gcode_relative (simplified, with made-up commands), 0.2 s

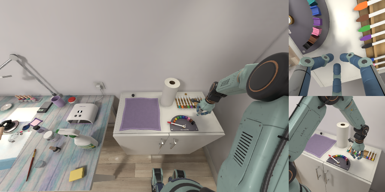R 445 -173 69, 0 -1 -100, 70 -72 1, 17, tips 0 -17 146, 14 8 146, -14 9 146. Base. Camera 51 215 697, 65 4 -76, 6 -100 0

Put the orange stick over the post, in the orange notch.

G91 G1 X23.5 Y17.6 Z-0.3 A0.5 B-0.1 C-21.0 S17.0
